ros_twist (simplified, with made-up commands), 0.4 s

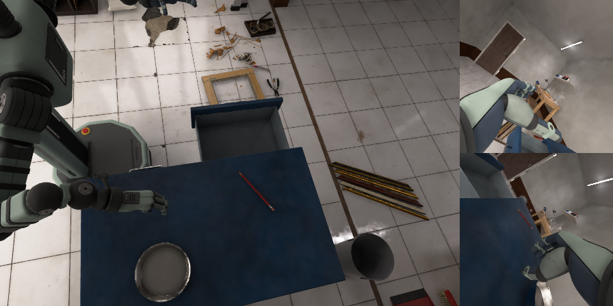R 362 -498 938, 33 -26 -91, 94 2 34, 30, tips 13 18 105, 18 61 105, 4 61 105, -11 61 102. L 513 64 1137, 38 -92 11, -91 -39 -13, 81, tips 13 10 103, 18 -89 104, 3 -89 105, -11 -90 102. Camera 460 -681 1727, 17 37 -91, 98 -20 10

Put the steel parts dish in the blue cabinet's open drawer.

right_twist: {linear: {x: -0.115, y: -0.204, z: 0.025}, angular: {x: 0.32, y: -0.21, z: -0.57}}
right_gripper: {position: 0.031}
right_thumb: {thumb_x: 0.000, thumb_y: 0.000, thumb_z: 0.000}
right_index: {index_x: 0.000, index_y: 0.000, index_z: 0.000}
right_middle: {middle_x: 0.000, middle_y: 0.000, middle_z: 0.000}
right_ring: {ring_x: 0.000, ring_y: 0.000, ring_z: 0.000}
left_twist: {linear: {x: 0.000, y: 0.000, z: 0.000}, angular: {x: 0.00, y: 0.00, z: 0.00}}
left_gripper: {position: 0.081}
left_thumb: {thumb_x: 0.000, thumb_y: 0.000, thumb_z: 0.000}
left_index: {index_x: 0.000, index_y: 0.000, index_z: 0.000}
left_middle: {middle_x: 0.000, middle_y: 0.000, middle_z: 0.000}
left_ring: {ring_x: 0.000, ring_y: 0.000, ring_z: 0.000}
